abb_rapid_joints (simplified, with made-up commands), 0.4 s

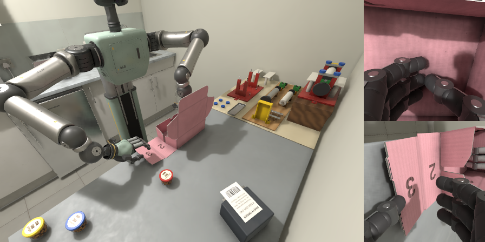R joints 78 69 -100 94 -41 41 36, 501 -252 58, 2 80 -59, 2 59 80, 38, tips 0 -33 146, 23 23 147, 0 23 147, -23 23 147. L joints 98 13 -116 94 -68 5 80, 507 57 20, 1 6 -100, 1 100 6, 0, tips 0 9 144, 23 -7 145, 0 -6 146, -23 -8 146. Torso joints 739. Base. Camera 1010 -502 613, -56 58 -59, 73 68 -4
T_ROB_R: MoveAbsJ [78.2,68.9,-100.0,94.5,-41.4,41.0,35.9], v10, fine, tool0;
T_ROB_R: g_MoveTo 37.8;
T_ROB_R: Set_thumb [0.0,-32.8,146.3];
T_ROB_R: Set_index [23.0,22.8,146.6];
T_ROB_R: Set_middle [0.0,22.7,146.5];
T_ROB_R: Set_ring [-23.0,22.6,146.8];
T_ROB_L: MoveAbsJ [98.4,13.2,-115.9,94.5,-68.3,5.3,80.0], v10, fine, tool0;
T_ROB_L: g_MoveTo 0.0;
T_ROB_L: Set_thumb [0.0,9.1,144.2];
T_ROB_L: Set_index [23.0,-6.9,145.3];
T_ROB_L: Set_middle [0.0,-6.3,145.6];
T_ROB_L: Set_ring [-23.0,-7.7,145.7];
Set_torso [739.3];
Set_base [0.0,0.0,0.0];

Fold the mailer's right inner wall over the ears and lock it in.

T_ROB_R: MoveAbsJ [79.2,68.5,-99.4,96.5,-40.5,40.9,38.8], v60, fine, tool0;
T_ROB_R: g_MoveTo 19.2;
T_ROB_R: Set_thumb [0.0,-13.6,142.7];
T_ROB_R: Set_index [23.0,22.9,146.5];
T_ROB_R: Set_middle [0.0,22.6,146.5];
T_ROB_R: Set_ring [-23.0,22.6,146.7];
T_ROB_L: MoveAbsJ [96.8,13.0,-117.0,93.4,-67.0,4.3,79.3], v20, fine, tool0;
T_ROB_L: g_MoveTo 29.8;
T_ROB_L: Set_thumb [0.0,23.1,149.3];
T_ROB_L: Set_index [23.0,-28.2,152.4];
T_ROB_L: Set_middle [0.0,-24.4,151.6];
T_ROB_L: Set_ring [-23.0,-23.8,151.7];
Set_torso [737.3];
